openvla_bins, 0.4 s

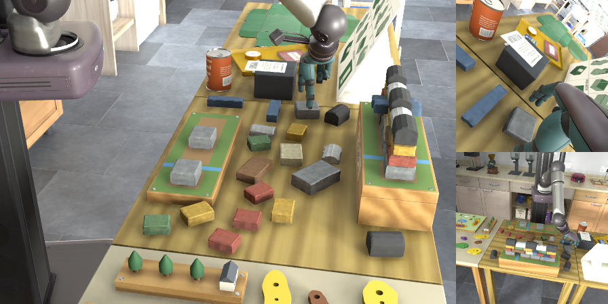R 187 -135 1397, 0 87 49, 0 -49 87, 76, tips 15 1 125, 24 92 126, 7 92 125, -10 40 66, -22 39 59. Base. Camera 627, 0 -87 -49

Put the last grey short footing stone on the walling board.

128 135 132 128 126 127 181 128 132 128 128 125 128 127 123 128 128 128 128 128 128 128 128 128 128
